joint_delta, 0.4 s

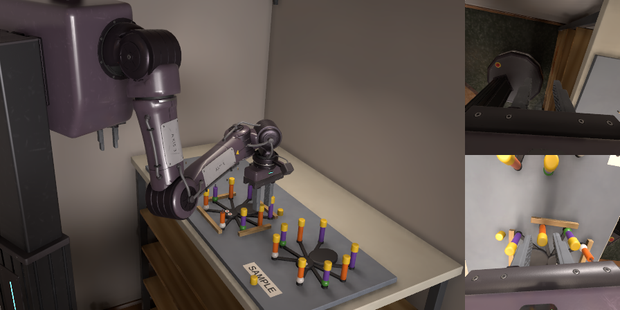R joints -5 12 -2 107 50 -106 57, 400 -317 93, 0 0 -100, -98 22 0, 34. L joints -19 13 -8 128 29 -109 53, 334 240 136, 0 0 -100, 93 -36 0, 34. Torso joints 842. Base. Camera -590 -898 745, 75 52 -40, 59 -81 4

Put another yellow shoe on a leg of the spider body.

R428526543585516465496500 L499501500501500499501500 B500500500
